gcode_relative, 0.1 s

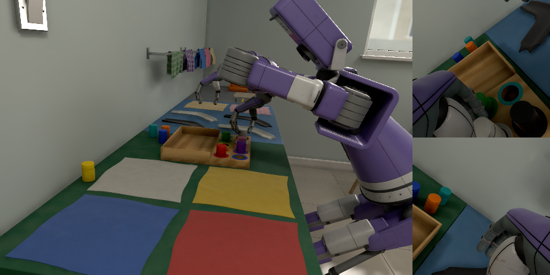R 580 -240 143, 0 0 -100, 99 10 0, 50, tips 15 14 124, 21 79 126, 4 79 125, -12 80 122. L 396 -77 77, 0 0 -100, -99 -10 0, 27, tips 16 -26 124, 21 -68 125, 4 -68 125, -12 -63 122. Base. Camera 288 1063 385, 21 -93 -29, -97 -23 6

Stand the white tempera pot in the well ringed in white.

T1 G91 G1 X0.0 Y0.0 Z0.0 A0.0 B0.0 C0.0 S49.4
T2 G91 G1 X-0.5 Y-0.1 Z-2.1 A0.0 B0.0 C0.0 S12.1
